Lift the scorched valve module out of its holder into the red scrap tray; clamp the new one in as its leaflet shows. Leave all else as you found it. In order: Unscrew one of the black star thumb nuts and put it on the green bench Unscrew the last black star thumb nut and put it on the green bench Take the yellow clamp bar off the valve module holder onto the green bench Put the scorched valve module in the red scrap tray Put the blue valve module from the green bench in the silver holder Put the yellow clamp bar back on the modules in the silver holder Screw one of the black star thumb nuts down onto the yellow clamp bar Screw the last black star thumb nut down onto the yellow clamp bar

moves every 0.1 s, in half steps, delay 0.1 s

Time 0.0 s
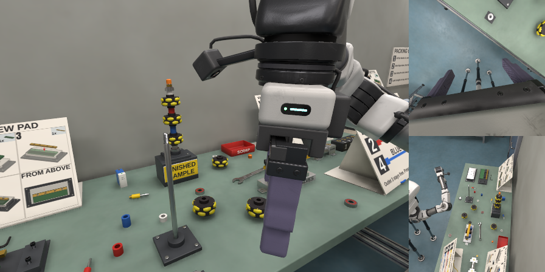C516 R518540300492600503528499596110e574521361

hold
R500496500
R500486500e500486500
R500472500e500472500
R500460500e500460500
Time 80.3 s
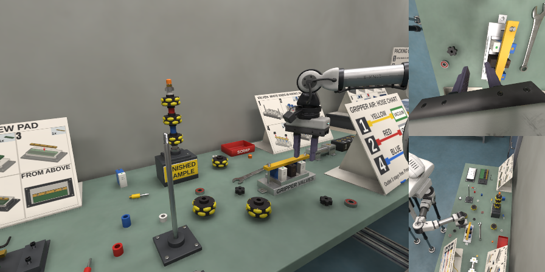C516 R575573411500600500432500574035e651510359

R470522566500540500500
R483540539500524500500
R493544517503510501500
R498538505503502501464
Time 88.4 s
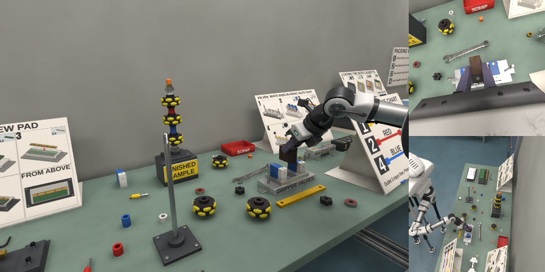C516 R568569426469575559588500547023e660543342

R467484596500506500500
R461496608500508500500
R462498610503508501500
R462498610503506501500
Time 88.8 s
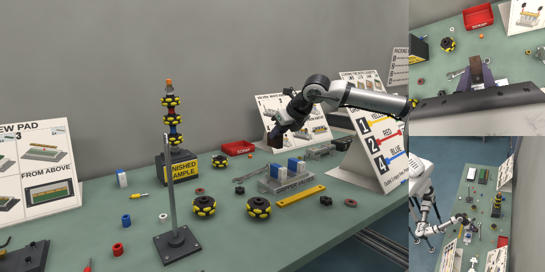C516 R562564444471576559590500543023e651538359

R462498610503506501500
R461498608502506499500
R461498608502506499500
R462496610503508501500
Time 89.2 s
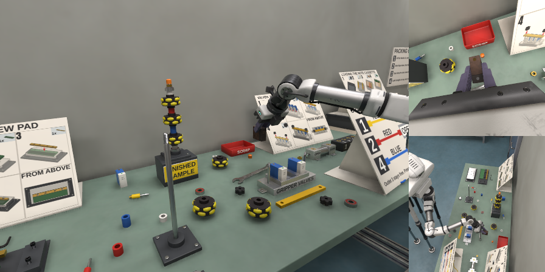C516 R553564467474575560592500539023e637535375

R462498610503508501500
R462498610503506501500
R464500609502506499500
R465506606502508499500
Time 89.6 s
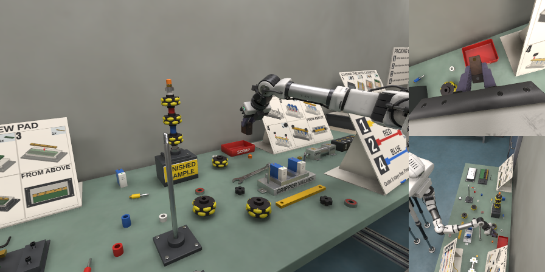C516 R545564490476575561594501535023e619532388

R467520596503508501500
R479546566
R491568536
R500566513
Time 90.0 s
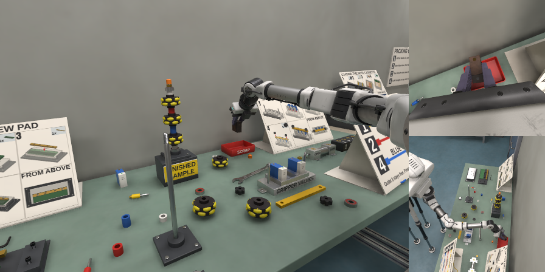C516 R538568508479575562595501531023e598531396

R502548504
R504526500
hold
hold
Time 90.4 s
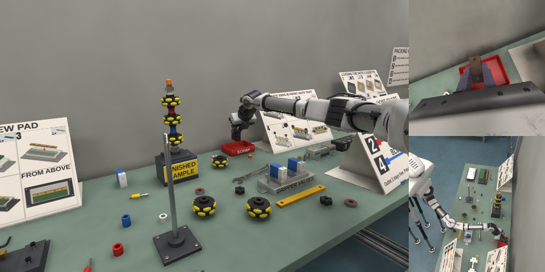C516 R537579510479575563595500531023e596536396

R500500500
R502502499
R507508492
R512518488
R509536491
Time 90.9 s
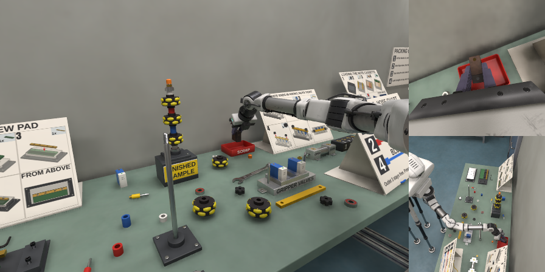C516 R538580510479575563595500531023e597537395

R503550496
R500548500
R500534500500500500523
R502514499
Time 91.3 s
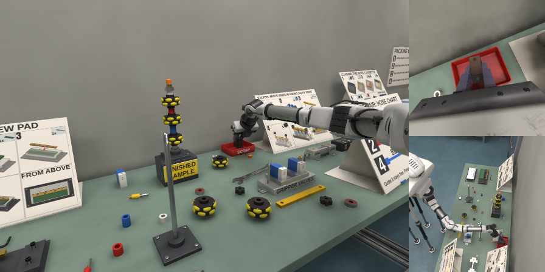C516 R539589508479575563595500531023e598541394

hold
R500500500
hold
hold
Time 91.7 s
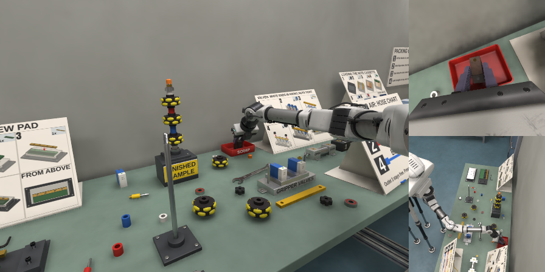C516 R540591508479575563595500531042e598542394

hold
hold
R500484500
R499464498
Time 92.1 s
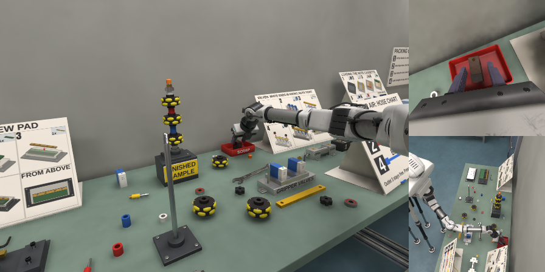C516 R539590508479575563595500531046e598542394

R499434498
R497416495500500500504
R485414474
R468428449499498498500
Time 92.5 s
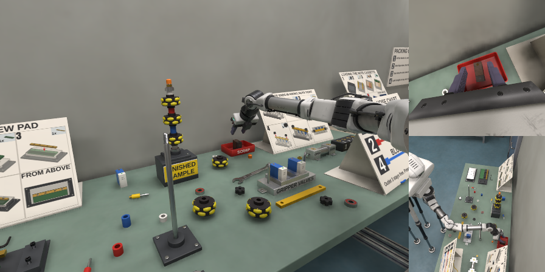C516 R539576507479575563595500531046e600536395

R451456426
R442484413500496500500
R439498407498496501500
R439502405497496499500
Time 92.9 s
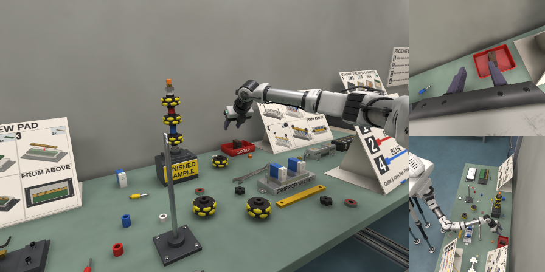C516 R529568491478575563594500533050e606532393

R438502404
R438502404500496500500
R438502404498496501500
R436504404497496499500
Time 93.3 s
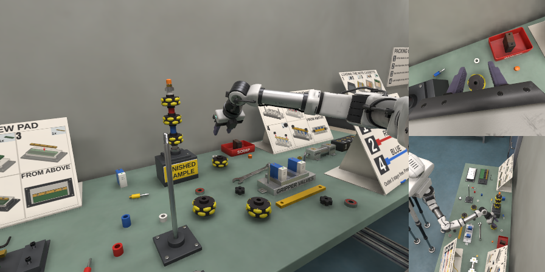C516 R516567471477575562594500535050e609533393

R436504404497496499500
R439502405500496500500
R439500405500496500500
R435500407500496500500
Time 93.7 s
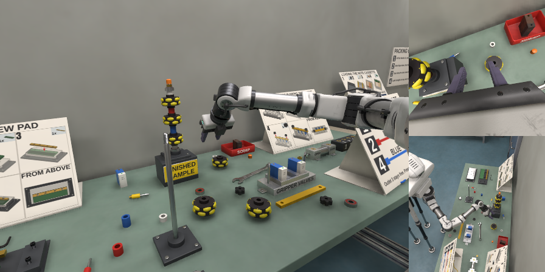C516 R503567451475575561593500537050e605533394

R430500411499496498500
R426500416499496498500
R417500425498494501500
R410500434498494501500
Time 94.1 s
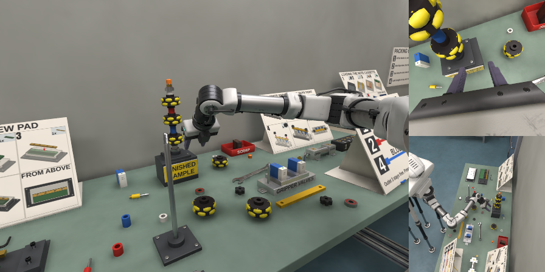C516 R488567433474575560592500540050e595533396

R401500448500494500500
R393498463500492500500
R389500483500492500500
R388500499500492500500
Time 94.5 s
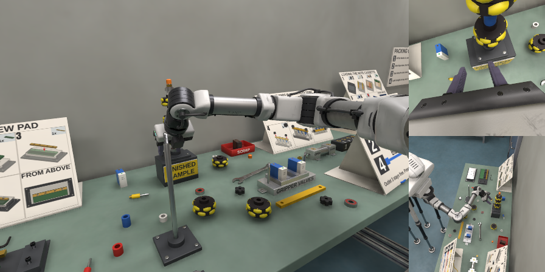C516 R467567423471576559589500545050e576532398

R387500515501490502500
R391498526501490502500
R391498533501492502500
R392500534501492502500
